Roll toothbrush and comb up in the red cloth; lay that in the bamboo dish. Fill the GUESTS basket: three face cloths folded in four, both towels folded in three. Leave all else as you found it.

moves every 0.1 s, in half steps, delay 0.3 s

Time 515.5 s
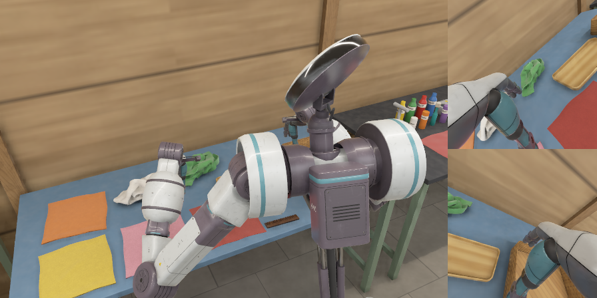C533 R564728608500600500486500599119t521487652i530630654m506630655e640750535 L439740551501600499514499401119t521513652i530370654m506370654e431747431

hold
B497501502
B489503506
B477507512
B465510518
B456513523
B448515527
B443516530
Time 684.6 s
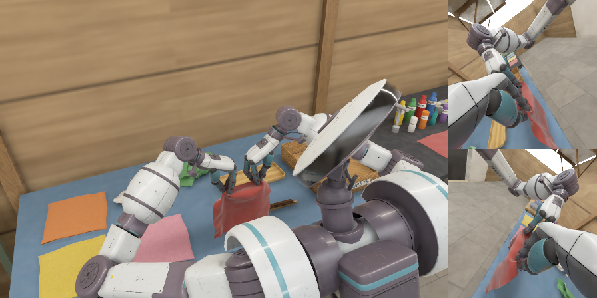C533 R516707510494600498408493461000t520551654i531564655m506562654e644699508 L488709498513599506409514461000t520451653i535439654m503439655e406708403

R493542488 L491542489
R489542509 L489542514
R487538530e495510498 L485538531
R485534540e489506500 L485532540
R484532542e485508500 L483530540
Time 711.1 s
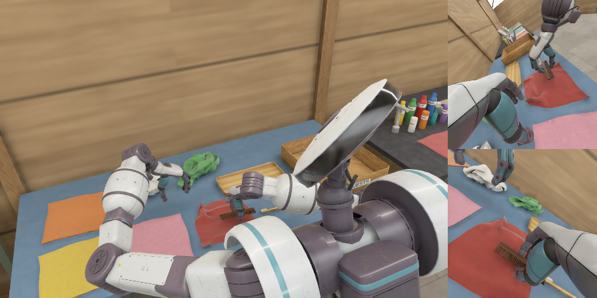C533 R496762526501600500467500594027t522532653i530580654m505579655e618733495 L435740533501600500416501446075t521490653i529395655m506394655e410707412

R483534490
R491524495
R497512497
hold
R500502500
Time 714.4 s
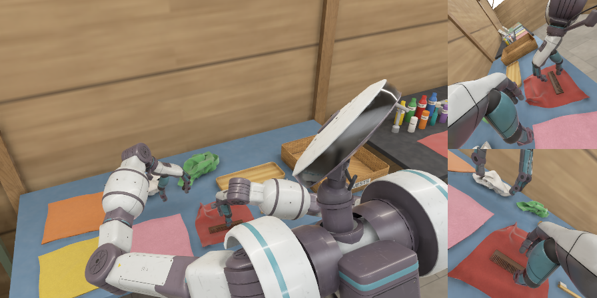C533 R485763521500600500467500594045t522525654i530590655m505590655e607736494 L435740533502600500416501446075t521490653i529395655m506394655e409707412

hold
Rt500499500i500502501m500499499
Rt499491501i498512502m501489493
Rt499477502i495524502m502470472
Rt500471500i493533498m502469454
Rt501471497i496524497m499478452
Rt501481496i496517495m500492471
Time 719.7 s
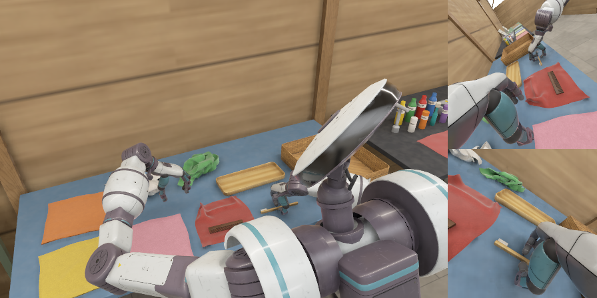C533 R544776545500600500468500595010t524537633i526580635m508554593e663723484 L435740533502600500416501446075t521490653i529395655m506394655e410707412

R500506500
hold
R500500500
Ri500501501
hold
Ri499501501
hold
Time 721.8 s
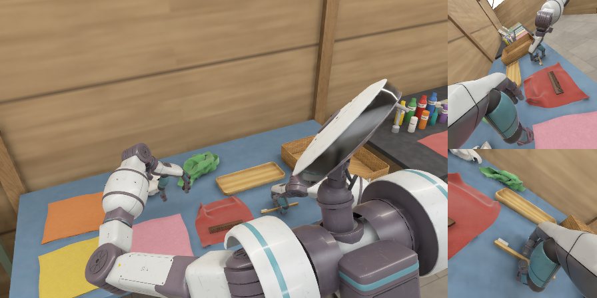C533 R544777546500600500468500595000t524544634i527570636m508554593e663723484 L435740533502600500416501446075t521490653i529395655m506394655e410707412

R500502500m500500496
Rm501500496
Ri500497499m501500496
Rm500500496
hold
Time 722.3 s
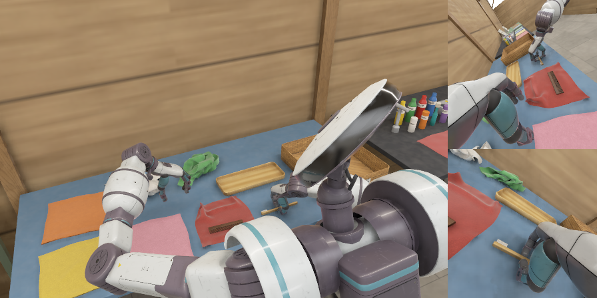C533 R544778546500600500468500595000t524544633i528569635m508554588e663724484 L435740533502600500416501446075t521490653i529395655m506394655e410707412

Rm500501497
hold
hold
hold
hold
hold
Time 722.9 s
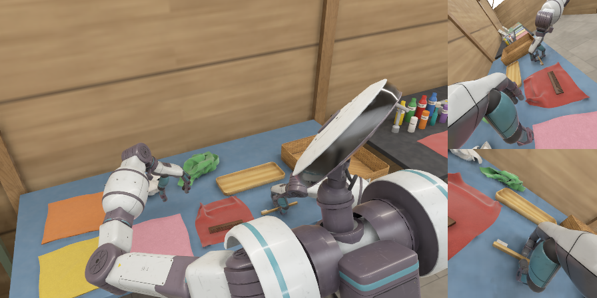C533 R543778546500600500468500595000t524544633i527569635m509554582e663724484 L435740532502600500416501446075t521490653i529395655m506394655e410707412

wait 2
R500494500
R503488501
R501484502
R500484500
R500482500
R501482502
R501484502498500501500
R500484500
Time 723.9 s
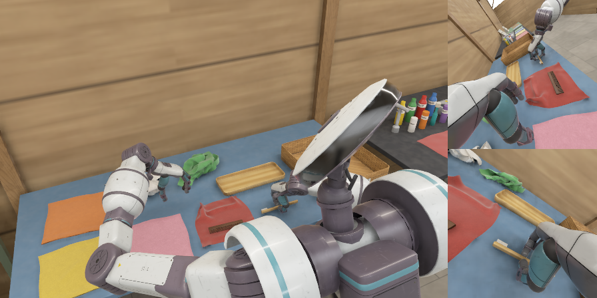C533 R544775545500600500468500595000t524544633i527569635m509554582e663723484 L435740533502600500416501446075t521490653i529395655m506394655e410707412

R500482500
R500484500
R500490500
hold
hold
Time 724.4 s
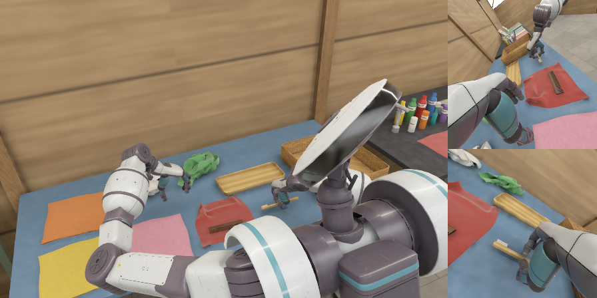C533 R544770546500600499468501595000t524544633i527569635m509554582e663721485 L435740533502600500416501446075t521490653i529395655m506394655e410707412

hold
R489498496
R476494491
R464492487502500499500
R457490486e463512514
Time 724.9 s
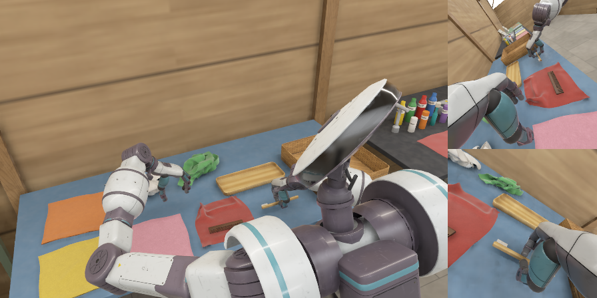C533 R544769546500600499468501595000t524544633i527569635m509554582e663721485 L435740533502600500416501446075t521490653i529395655m506394655e410707412

R452490484500502500500e457514517
R449490483500502500500e452516515
R449494483e451518513
R449492483502502499500e449518514
R448496481e448518512
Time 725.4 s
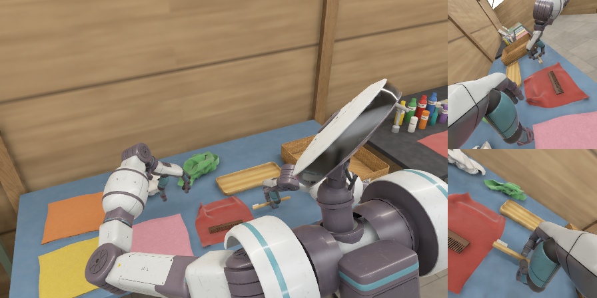C533 R533766542500600500469500595000t524544633i527569635m509554582e655724488 L435740533501600500416501446075t521490653i529395655m506394655e410707412

R449496483
R449496483500502500500
R449500483
R447502484500502500500
R447502484500502500500
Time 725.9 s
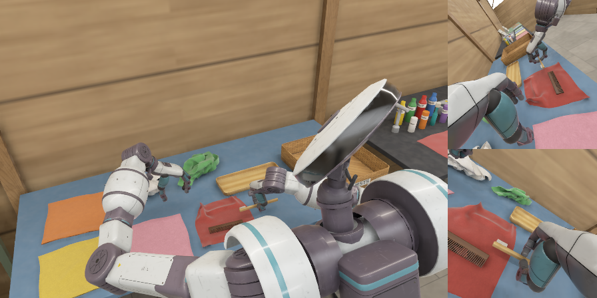C533 R519765537500600500470500596000t524544633i527569635m509554582e641729492 L435740533501600500416501446075t521490653i529395655m506394655e410707412

R449502483e449510507
R450502485502502499500e449506507
R447504484e446510502
R447504484500504500500e445510500
R449506483
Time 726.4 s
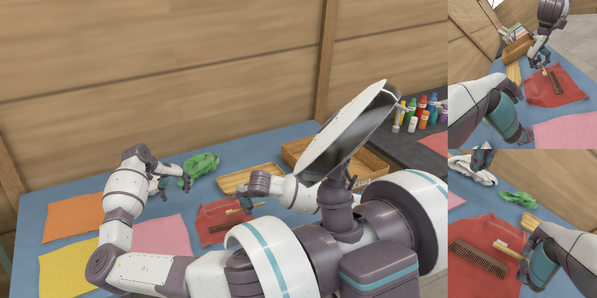C533 R504765533500600500472500596000t524544633i527569635m509554582e626733493 L435740533501600500416501446075t521490653i529395655m506394655e409707412

R449508483
R451512482
R455516483501502502500
R466526487
R479534492e486508493
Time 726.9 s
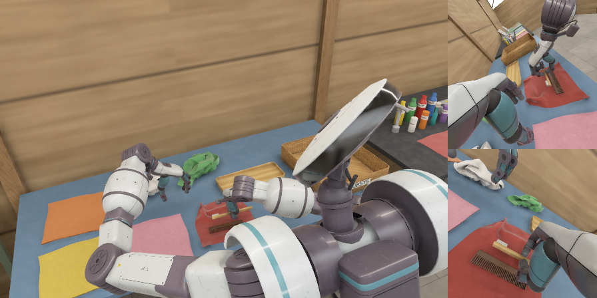C533 R490767528501600500474500597000t524544633i527569635m509554582e612736493 L435740533501600500416501446075t521490653i529395655m506394655e410707412

R489532494
R495522498
R497512499
hold
hold
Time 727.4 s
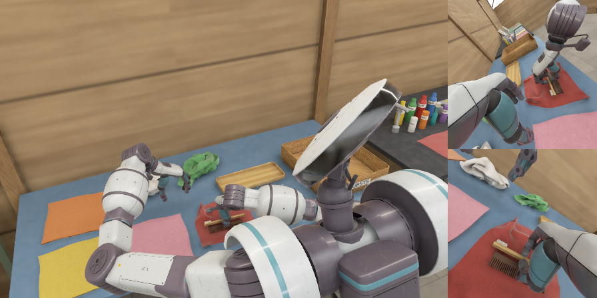C533 R483774526500600500475500597000t524544633i527569635m509554582e604739491 L435740533501600500416501446075t521490653i529395655m506394655e410707412

R500500500
Rt500502499i500498499m500501499
Rt500501500i500499500m500500499
Rt500499500i500501500m500499500
Rm500499501
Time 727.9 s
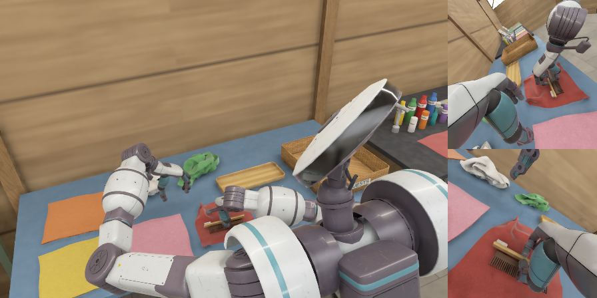C533 R483775525500600500475500597000t524544633i527569635m509554582e604740490 L435740533502600500416501446075t521490653i529395655m506394655e410707412

Rt500499500i500501500
Rt500499500i500501500
Rt500497500i499503500
Rt500493500i499508500m500500503
Rt500495500m500500507
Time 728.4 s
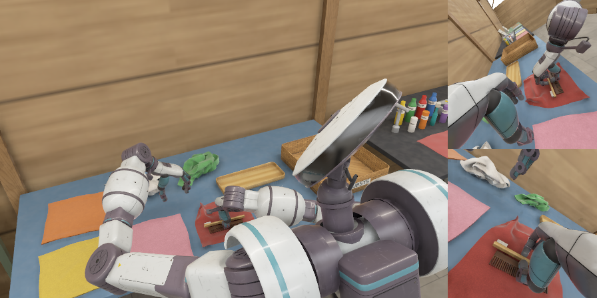C533 R483775525500600500475500597000t524543633i527571635m509554582e604740490 L435740533502600500416501446075t521490653i529395655m506394655e410707412

Rt500498500m500500508
Rm500500507
hold
Rm499501503
hold
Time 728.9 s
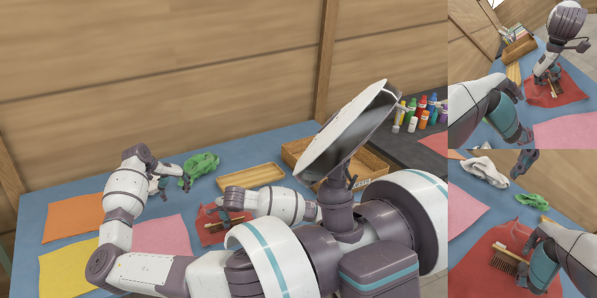C533 R483775525500600500475500597008t524537633i526579636m509554589e604740490 L435740533502600500416501446075t521490653i529395655m506394655e410707412

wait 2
R500492500
R500484500
R500476500
R500472500
R500468500
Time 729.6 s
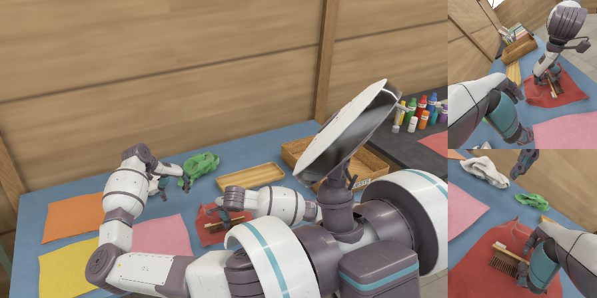C533 R483775525500600500475500597009t524538633i526579636m508555593e604739490 L435740533502600500416501446075t521490653i529395655m506394655e410707412

R500468500
R500470500
R500472500499500498500e495486513
R498478501
R498484501
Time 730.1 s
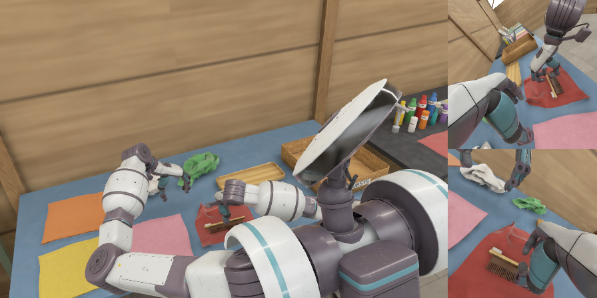C533 R483767526499600500475499597009t524538633i526579636m508555593e603738492 L435740533502600500416501446075t521490653i529395655m506394655e410707412

hold
hold
hold
Rt500499501i500501502m500500501
Rt501491510i499512512m500501514
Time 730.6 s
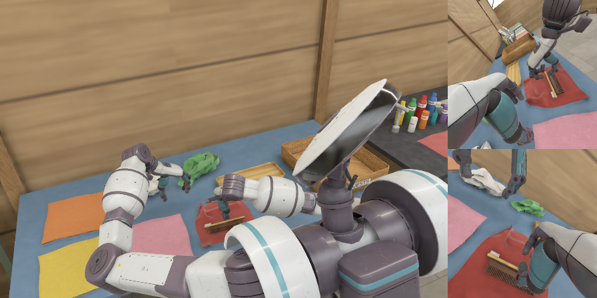C533 R483762525500600500475500597009t524538633i526579636m508555593e602735494 L435740533502600500416501446075t521490653i529395655m506394655e410707412

Rt501473519i496530519m499512538
Rt500460518i502543515m498546556
Rt498460509i505536505m498571546
Rt498473500m499563522
Rt498488498i503506498
Rt498495499m500512499
